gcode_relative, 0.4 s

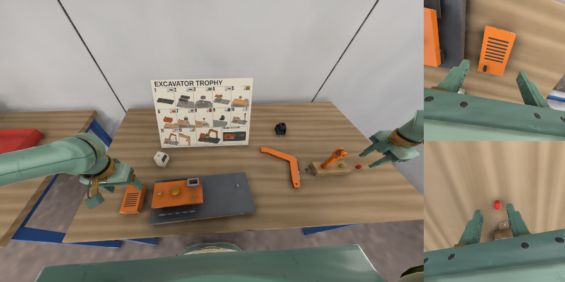R 408 -662 56, 0 1 -100, -100 -3 0, 42. L 330 275 89, 0 -1 -100, -2 100 -1, 83. Base. Camera 140 -4 555, 63 -3 -78, -5 -100 0

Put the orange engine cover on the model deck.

T1 G91 G1 X0.3 Y0.7 Z-0.6
T2 G91 G1 X-0.3 Y-0.1 Z-5.2
